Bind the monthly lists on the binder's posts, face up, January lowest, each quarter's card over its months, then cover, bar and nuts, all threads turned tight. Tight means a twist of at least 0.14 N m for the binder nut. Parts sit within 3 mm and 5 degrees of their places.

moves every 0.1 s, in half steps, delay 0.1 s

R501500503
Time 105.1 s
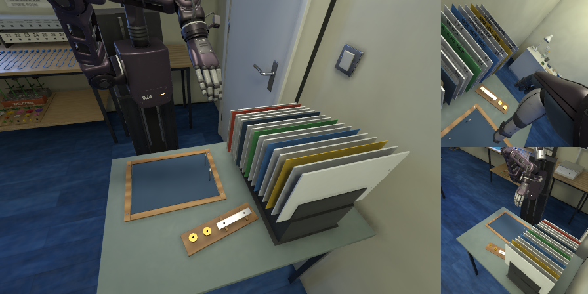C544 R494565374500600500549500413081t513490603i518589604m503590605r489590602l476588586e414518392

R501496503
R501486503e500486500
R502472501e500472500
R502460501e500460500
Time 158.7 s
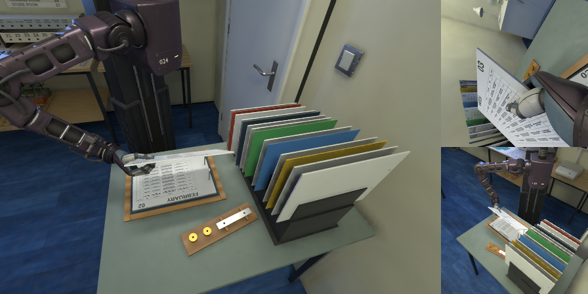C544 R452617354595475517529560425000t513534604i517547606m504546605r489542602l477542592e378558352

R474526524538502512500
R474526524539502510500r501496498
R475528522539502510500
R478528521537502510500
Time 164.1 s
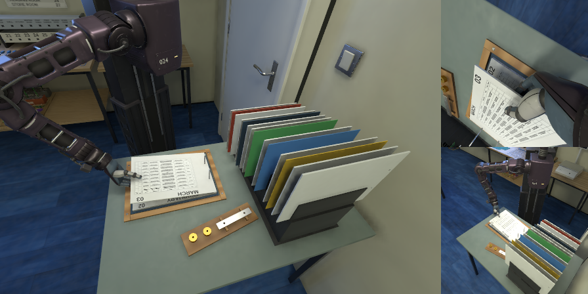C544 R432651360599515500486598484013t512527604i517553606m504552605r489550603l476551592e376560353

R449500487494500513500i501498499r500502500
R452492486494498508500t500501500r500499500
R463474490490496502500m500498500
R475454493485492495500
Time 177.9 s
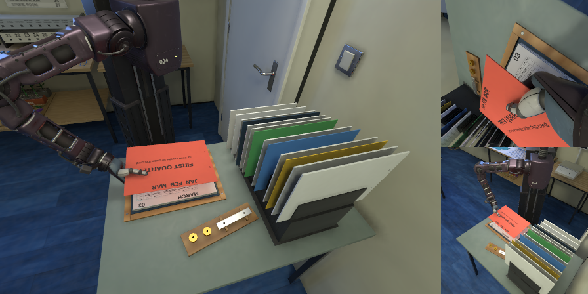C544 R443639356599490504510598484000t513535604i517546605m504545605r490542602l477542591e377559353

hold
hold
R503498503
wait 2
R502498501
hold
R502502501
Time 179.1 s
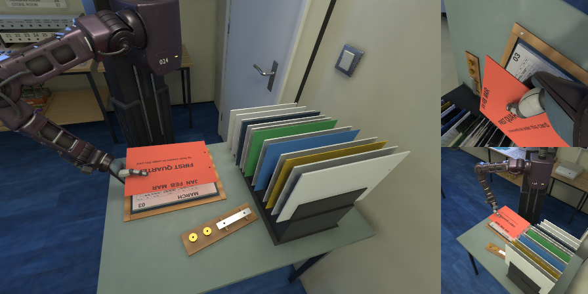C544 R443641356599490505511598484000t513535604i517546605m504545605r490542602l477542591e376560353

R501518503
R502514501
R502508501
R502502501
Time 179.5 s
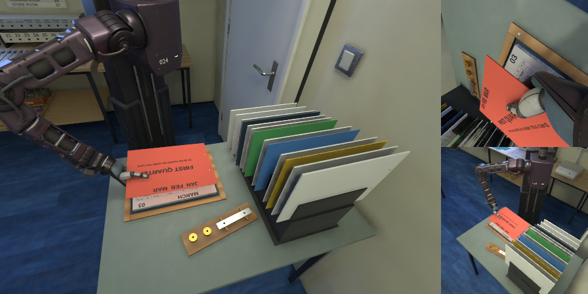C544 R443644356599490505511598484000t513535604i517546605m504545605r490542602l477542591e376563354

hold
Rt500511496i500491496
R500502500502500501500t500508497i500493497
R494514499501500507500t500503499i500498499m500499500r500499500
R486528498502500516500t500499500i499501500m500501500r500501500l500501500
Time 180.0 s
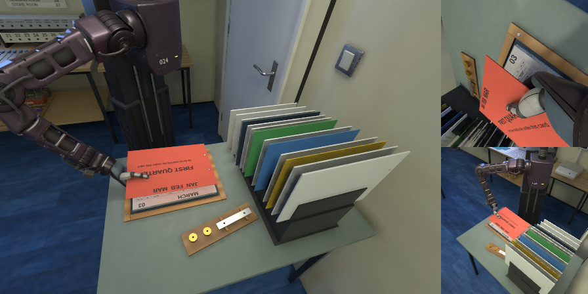C544 R443644356599490505510598484000t513534604i518545605m504545605r490541602l477542591e376563355

R475526493502502525500t500497500i500504500m500504500r500504500l500504500
R463516490504502530500t500496500i500505500m500506500l499504500
R455508487502502531500t500494500i500506500m500506500r500509500l499509500
R451506487501500529500r500508500l500510500
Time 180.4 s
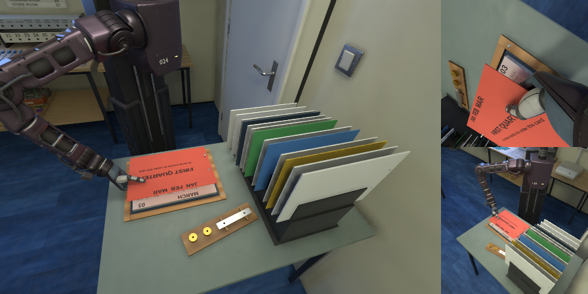C544 R438650355600505504495599486005t512531604i518549605m504548605r489545602l476545591e376561354

R447506486497500523500i500502500l502508500
R445504485495500517500r500502500l501507500
R447496486493500510500l502504500
R454482486491498505500l500501500
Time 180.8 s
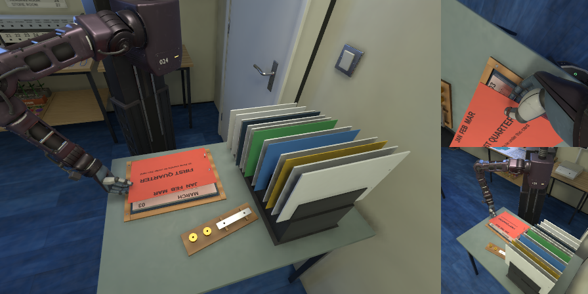C544 R426652352597522504479597485013t512526604i518552605m504552605r489553602l477555591e378554351

R469460491486494498500l500498500
R487436494477488492500l499497500
R507422494472486488500
R523418492471484487500
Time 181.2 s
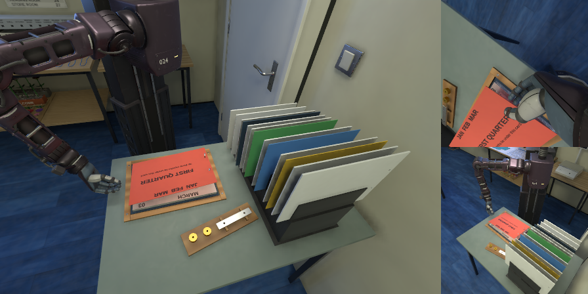C544 R419644349597522506480594474013t512526604i518552605m504552605r489553602l477556591e381547349

R547424481471484487500
R569434471471486485500
R587442461473488486500
R595448456474488489500
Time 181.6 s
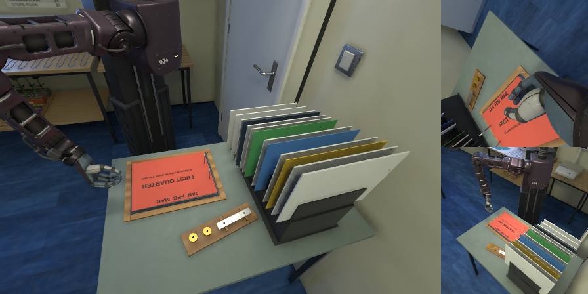C544 R428628346598516512492588453013t512526604i518552605m504552605r489553602l477555591e386536347

R599452453476488490500e512484498
R601452454476488490500e510492498
R601452454476488490500
R599450453476488490500
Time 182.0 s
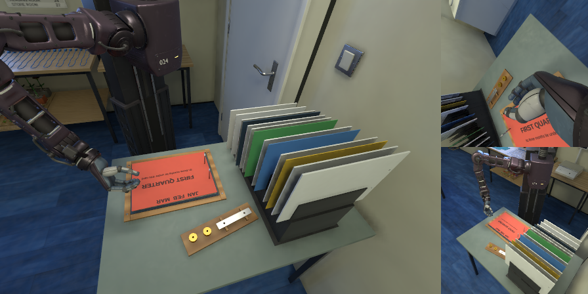C544 R447618336598511518503579439013t512526604i518553605m504552605r489553602l477555591e388532347

R598452455476488490500
R598454455474488489500
R600454456474488489500
R597456457476490490500
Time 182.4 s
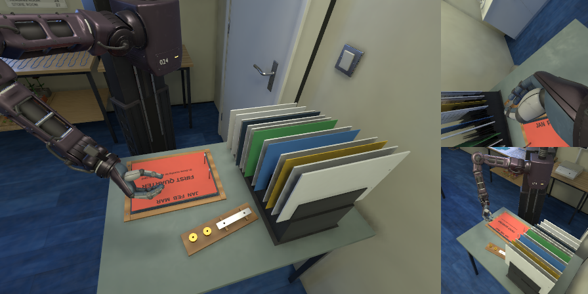C544 R467608327596507526515566427013t512526604i518552605m504552605r489553602l477555591e386537347

R585466465476494490500e463652525
R567478472478500490500e479680539
R561486476478502490500e510664537
R571494476474506491500e549652532
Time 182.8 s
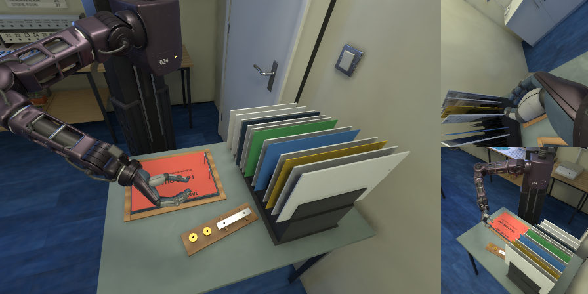C544 R485601320595505530524552418013t512526604i518552605m504552605r489553602l477555591e380565351

R589498480468508488500
R596502480465512485500
R599504482463512484500
R599506493467510486500
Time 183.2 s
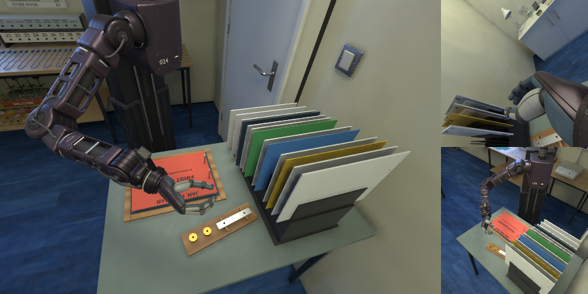C544 R501600314597503524522531408013t512526604i518553605m504552605r489553602l477555591e395593358

R602508505469510486500
R607514520472508488500
R607516529474508489500
R574510526483506493500
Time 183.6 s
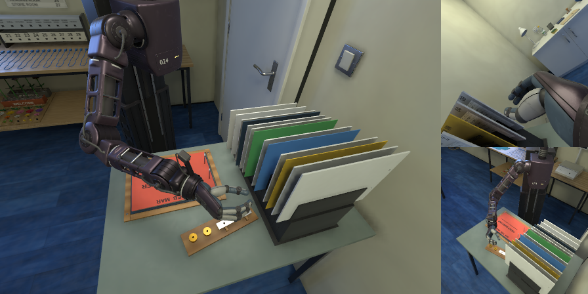C544 R522601314598498518518508402013t512526604i518553605m504552605r489553602l477555591e418607364

R530504515
R502500505
hold
hold
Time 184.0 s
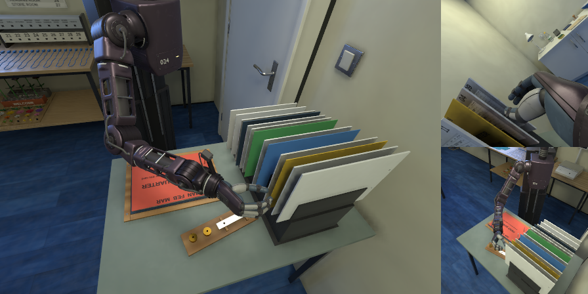C544 R531602316599496516516500401013t512526604i518553605m504552605r489553602l477555591e428610368

hold
hold
R500500504
hold
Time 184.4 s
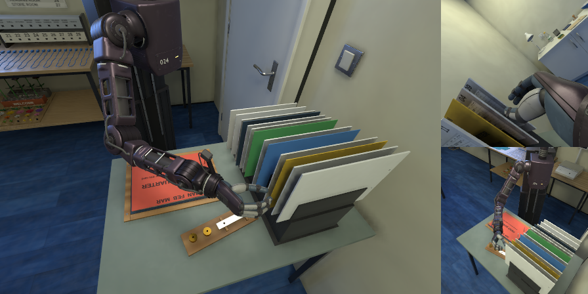C544 R531603317599496516516501401013t512526604i518553605m504552605r489553602l477555591e428610368

hold
hold
R522498510
R543498516
R557498520
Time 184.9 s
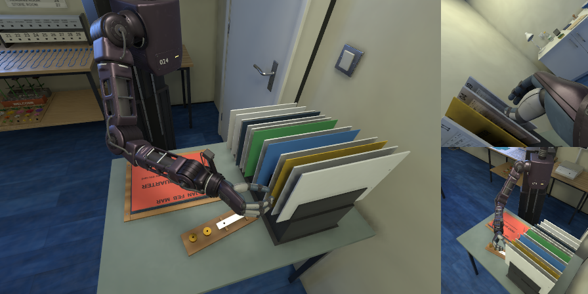C544 R534603317599496516516501401013t512526604i518553605m504552605r489553602l477555591e430611369

R552500520
R533498514
hold
hold
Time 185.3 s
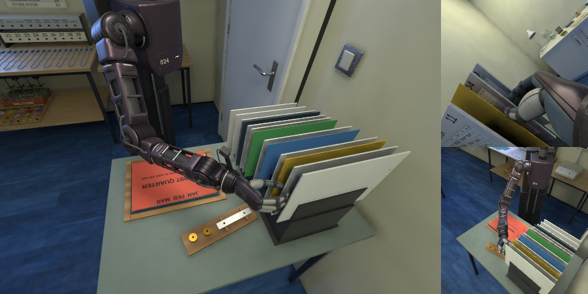C544 R542603320599496516516501401013t512526604i518553605m504552605r489553602l477555591e439611372

hold
hold
hold
hold
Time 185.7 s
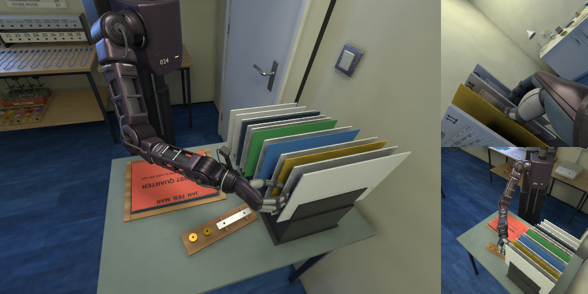C544 R542603320599496516516501401013t512526604i518553605m504552605r489553602l477555591e439611372

R499500502
hold
R500498500
hold
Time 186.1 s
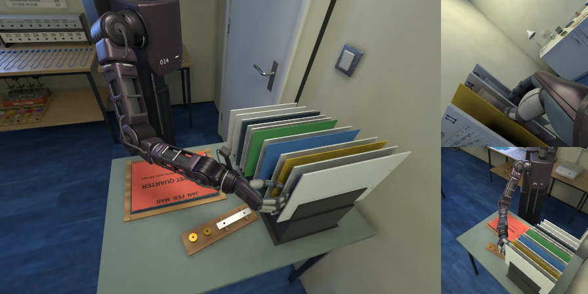C544 R542603320599496516516501401013t512526604i518553605m504552605r489553602l477555591e439611372

R499498502
hold
Rt500505500i500495500m500495500r500495500l500495500
R501498503
R503498503t500505500i500495500m500495500r500495500l500495500
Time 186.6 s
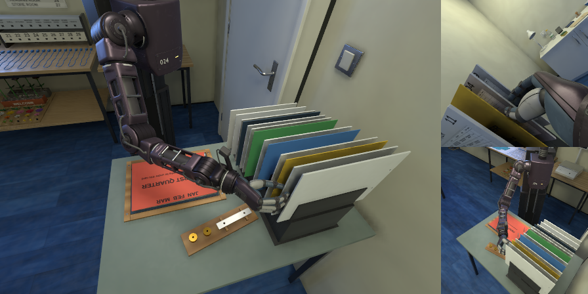C544 R542603320599496516516501401009t512528604i518550605m504550606r489550602l476552592e439611372

Rt500505500i500495500m500494500r500495500l500495500
Rt500504500i500495500m500495500r500495500l500495500
Rt500499500i500495500m500499500r500495500l500495500
Rt501508497i500497498m500498498r500499499l501495500
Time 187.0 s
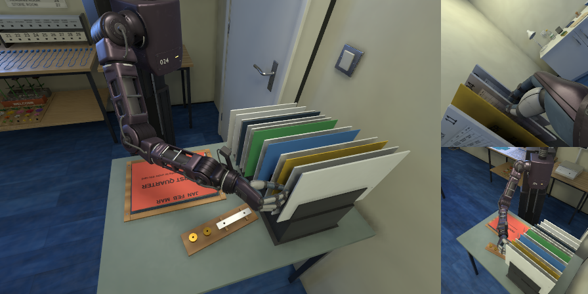C544 R542603320599496516516501401002t512531605i518545606m504545606r489545603l476546592e440611372

R497500503t502517493i499494497m500497497r501498499
R474500495t503523490i499492496m500495497r501497499
R435500483i499491496r501497499l500499500
R405498474m500494497
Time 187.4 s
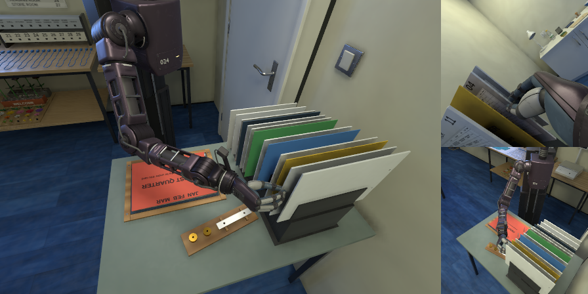C544 R539603319599496516516500401000t513533604i518545605m504545605r489545603l477542592e438611371

R393498471t502519492i499490495r501496498
R417498479500498500500
R457498492r500496498
hold
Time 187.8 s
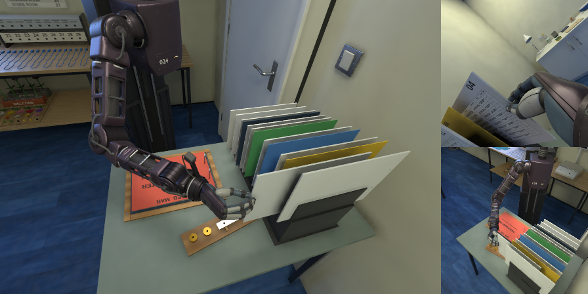C544 R521603314599497516516501401000t513533604i517545605m503545605r490545602l477542592e419609366

hold
hold
hold
hold
R502500501
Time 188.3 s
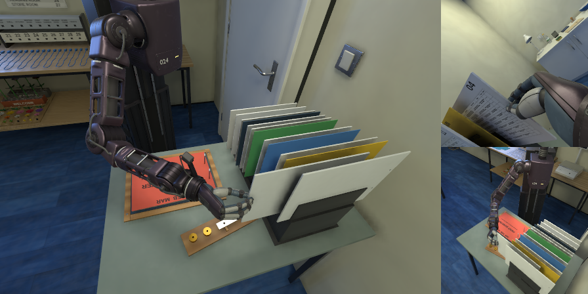C544 R520603314599496516517500401000t512533604i517545605m503545605r489545602l477542592e417608365

hold
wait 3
R501500503t501514495i500494498m500496499r501497499
R499500502t500504499i500498500m500499500r500499500
R497500501t500499500i500501500m500501500r500501500l500501500
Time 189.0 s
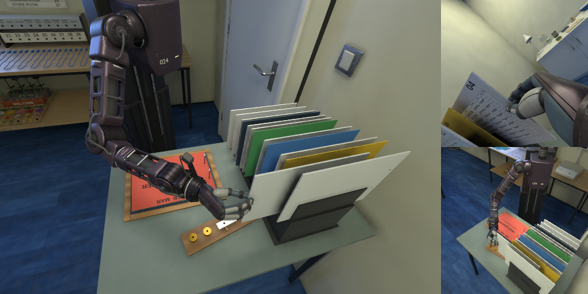C544 R520603314599496516516500401000t512533604i517545605m503545605r489545602l477542592e418608365

R503500503498498499500t500497500i500503500m500503500r500503500l500504500
R523500508495490491500t500495499i500505499m500506499r500507499l500506500
R543500512493482482500t500495500i500506500m500506500r500507500l500512500
R552502512491478476500i500504500l500510500
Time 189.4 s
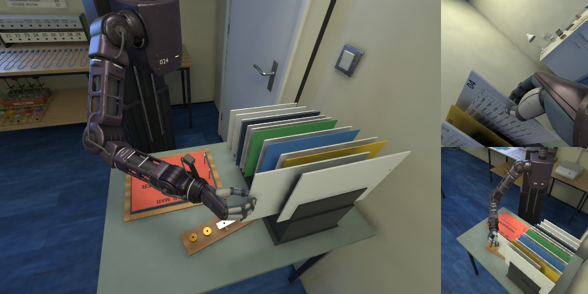C544 R523603315597493521521497402007t512529604i517549605m503549605r489550602l477546592e418606363

R554504512488478477500r500501500l500506500
R553502514488476477500
R552500516487476479500
R534498513491484485500
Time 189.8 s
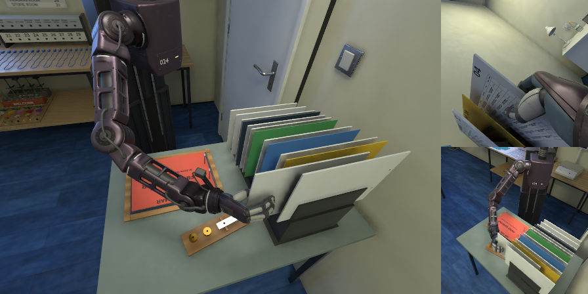C544 R534603317590479538535485407013t512526604i517552605m503552605r489553602l477554592e431597355

hold
hold
hold
hold
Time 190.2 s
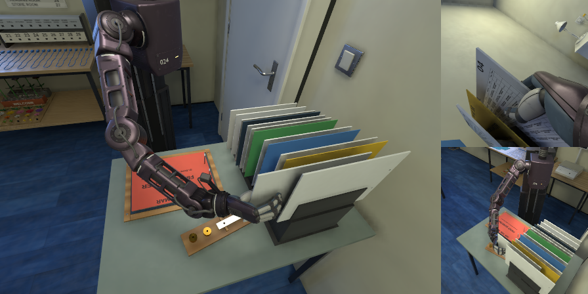C544 R536603318587476542539481410013t512526604i517552605m503552605r489552602l477554592e440595355

hold
hold
R500498504t500505500i500496500m500495500r500495500l500495500
R503498503
R503498503t500505500i500496500m500494500r500495500l500495500
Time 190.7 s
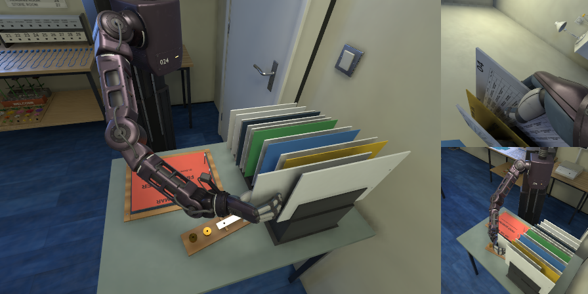C544 R537603318587476542539481410012t512527605i517551605m503552606r489552602l477553592e440595355

R505498504t500505500i500496500m500494500r500495500l500495500
Rt500499500i500498500m500494500r500495500l500495500
R503498503t500504498i500498499m501499499l500496500
R503498503t501510496i500496498m501499498
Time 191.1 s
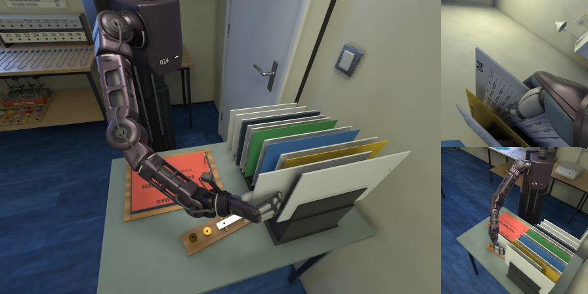C544 R537603318587476542538481410002t513531605i517547606m503545606r489545602l477546592e441595355

R498496504t502515494i500494497m501498497
R469486495t501512496l500499500
R434476482i500493498m500496498r501498500
R406476475r501497499
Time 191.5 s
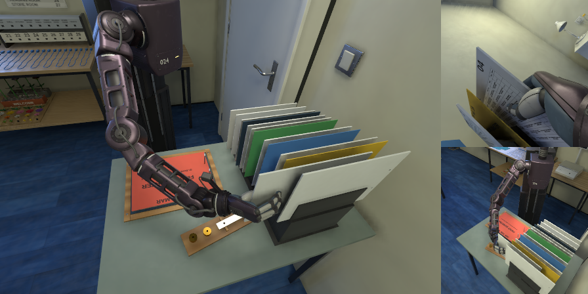C544 R536602318588476542539481410000t513534603i518547605m504546605r489543602l477544592e438595354

R395484472m500497499
R390492472
R390496472
R390496472
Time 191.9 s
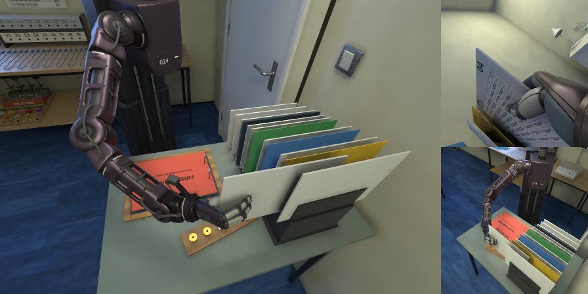C544 R515599312588477542538481410000t512533604i518547605m504545605r490542602l477544592e419591350

R390496472
R391498475503498499500
R396502483506500501500
R411508503514500504500t502512495i499494497
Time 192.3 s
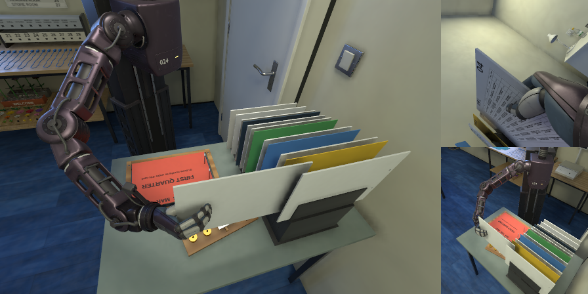C544 R493599306588477542539482410000t512533604i518547605m504545605r490542602l477544592e404586349

R428516525522500505500
R442522549530502506500
R452526564535502509500
R457528569536502511500
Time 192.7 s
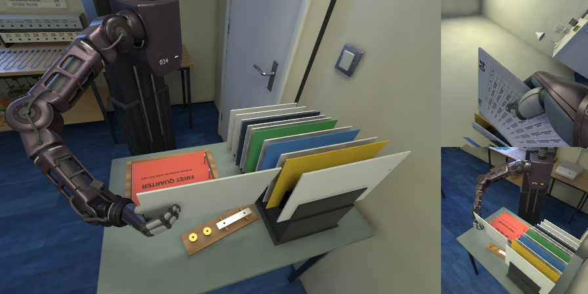C544 R477603309589475538538497408000t513533604i518547605m504545605r490541602l477544592e390578351

R457530569538502512500
R455530568539502510500
R457528569539500510500
R457528569539500510500
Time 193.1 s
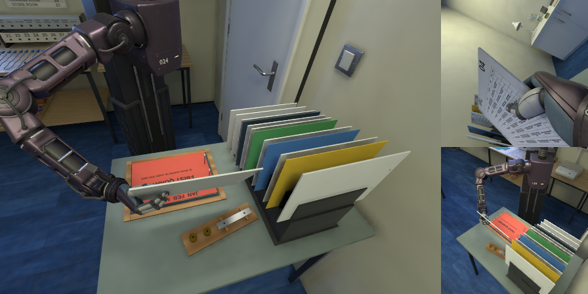C544 R468609322592473529535525410000t513534604i518547605m504545605r490541602l477544592e381568352

R457528569537502510500
R458528567537502510500
R460528563539502510500
R463526560539500510500
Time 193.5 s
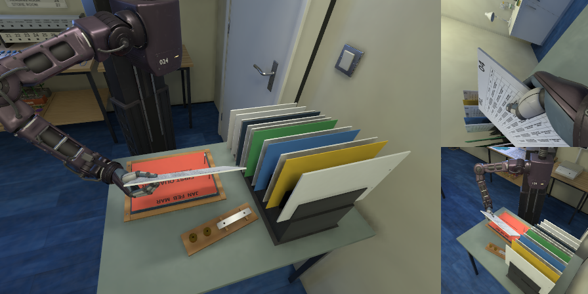C544 R459615336595474520531551420000t513534603i518547605m504545605r490542602l477544592e379559351

R464526558539500510500
R464526558539502510500
R465526557539502510500
R465526557536502511500
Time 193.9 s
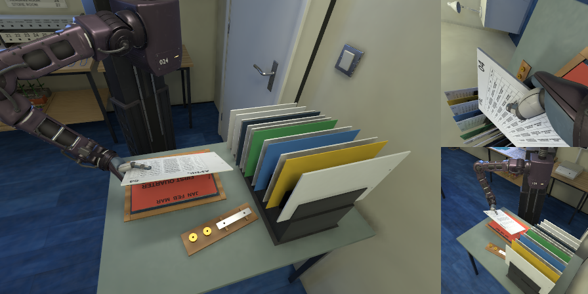C544 R451621347597478511524574437000t513534603i518548605m504545605r490542602l477544592e378554351

R465528555536502511500t502510496i500492497
R470532550539502510500
R477538542537500510500
R485550529537500510500
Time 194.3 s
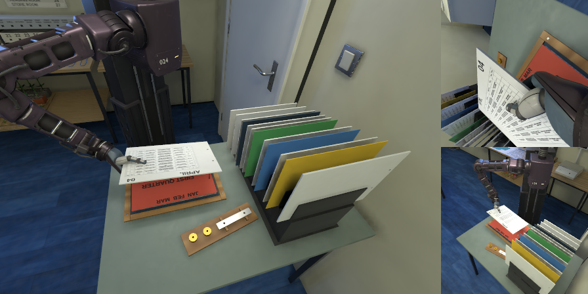C544 R443627358599484504517590459000t513534603i518547605m504545605r490542602l477544592e378553351

R494552515533502510500
R498536506521502507500
R501514503
hold
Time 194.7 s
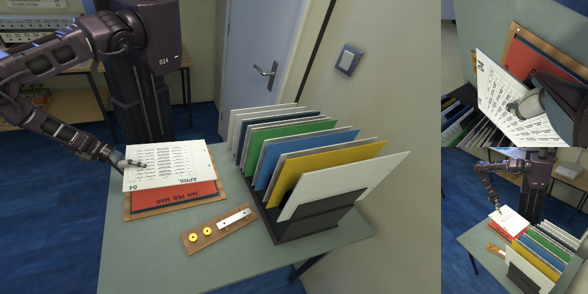C544 R441637362599489500510597479000t513534603i518547605m504545605r490542602l477544592e376558353

hold
R502498501501500498500
hold
hold
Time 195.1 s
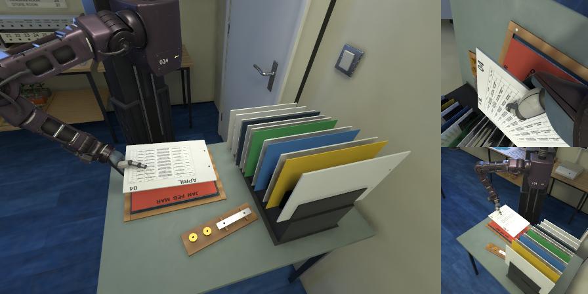C544 R441637362599489500510597480000t514534603i518547605m504545605r490542602l477544592e376558353

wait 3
R504498502
hold
R504498502
hold
hold
R503508503501498498500
R505516504501496498500t501509497r500497499
R503514503
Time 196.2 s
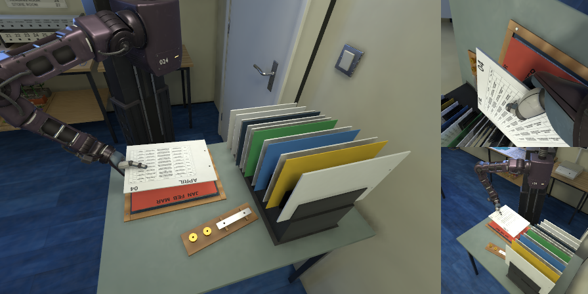C544 R441638362599489501511597480000t514534603i518547605m504545605r490542602l477544592e376559353

hold
hold
hold
R504504502
R504508502
